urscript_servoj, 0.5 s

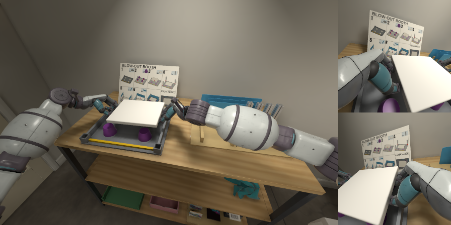R joints 87 49 -67 114 32 -52 108, 790 -57 98, 25 69 -69, 94 -33 0, 25, tips 21 26 153, 22 89 154, 9 55 93. L joints 76 35 -27 77 87 -69 12, 872 191 98, -21 -69 -69, -95 30 -1, 26, tips 21 -26 153, 22 -90 155, 9 -54 93. Torso joints 407. Base. Head -9 36. Camera 233 -13 534, 80 -12 -59, -15 -99 0
servoj([1.5255, 0.8514, -1.1719, 1.9955, 0.5533, -0.9064, 1.8851]) # right
rq_move(201) # right
set_thumb([0.021, 0.026, 0.153]) # right
set_index([0.022, 0.089, 0.154]) # right
set_middle([0.009, 0.055, 0.093]) # right
servoj([1.3316, 0.6081, -0.4740, 1.3354, 1.5172, -1.1964, 0.2063]) # left
rq_move(200) # left
set_thumb([0.021, -0.026, 0.153]) # left
set_index([0.022, -0.090, 0.155]) # left
set_middle([0.009, -0.054, 0.093]) # left
set_torso([0.407])
set_base([0.000, 0.000, 0.0000])
set_head([-0.1504, 0.6287])

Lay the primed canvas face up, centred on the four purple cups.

servoj([1.4794, 0.7447, -1.1800, 1.9300, 0.4573, -0.9205, 1.9099]) # right
rq_move(221) # right
set_thumb([0.021, 0.032, 0.153]) # right
set_index([0.022, 0.084, 0.154]) # right
set_middle([0.009, 0.054, 0.089]) # right
servoj([1.3225, 0.6086, -0.4497, 1.2174, 1.5536, -1.2102, 0.0733]) # left
set_thumb([0.022, -0.027, 0.154]) # left
set_middle([0.008, -0.054, 0.093]) # left
set_base([0.000, 0.000, -0.0002])
set_head([-0.1527, 0.6288])
